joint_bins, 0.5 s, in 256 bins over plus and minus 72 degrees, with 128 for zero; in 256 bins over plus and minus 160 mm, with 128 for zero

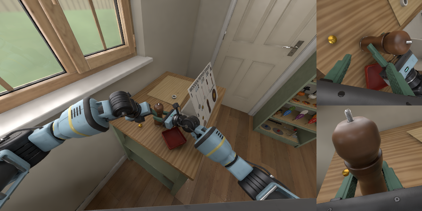R joints 53 21 -41 90 -122 32 -24, 606 -20 80, 59 74 -33, 78 -62 0, 46. L joints 86 29 -69 107 -127 72 78, 542 33 145, 41 -39 -82, 2 -90 44, 71. Torso joints 433. Base. Camera 182 -3 567, 72 -3 -69, -4 -100 0

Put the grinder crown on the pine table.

128 128 128 128 128 128 128 84 138 130 115 127 118 101 68 165 128 128 128 128
